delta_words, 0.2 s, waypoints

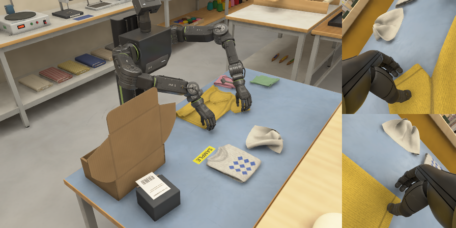R 147 863 1212, 0 100 1, 76 0 -64, 35, tips 13 16 104, 18 63 105, 4 63 105, -10 64 102, -23 65 92. L 339 862 1369, 0 100 0, -34 0 94, 38, tips 13 -14 104, 18 -65 106, 3 -65 105, -11 -66 102, -23 -67 92. Base. Camera 882, -2 55 84, 100 4 0

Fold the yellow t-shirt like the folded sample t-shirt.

R down 10 tipaway 0 open 1t500500500i500500500m500500500r500499500l500500500 L down 8t500499500i500500500m500500500r500500500l500500500 B500500500
